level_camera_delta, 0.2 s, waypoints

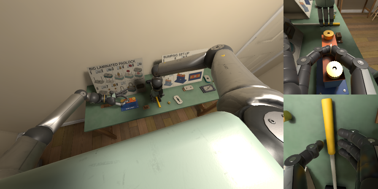R 134 719 397, 14 99 -1, -96 14 -23, 27, tips 0 -23 144, 23 22 146, 0 22 146, -23 23 146. L -116 646 344, 95 30 10, 10 3 -99, 0, tips 0 8 144, 23 -87 141, 0 -6 146, -23 -86 142. Base. Head -16 58. Camera 1600, 0 85 52, 100 0 0

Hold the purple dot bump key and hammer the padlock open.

R503504501505498516501t500499500i500500501m500500500r500498500 L500500500500499500500t500480489i500497497m500530480r500500500 B500500500 E501500
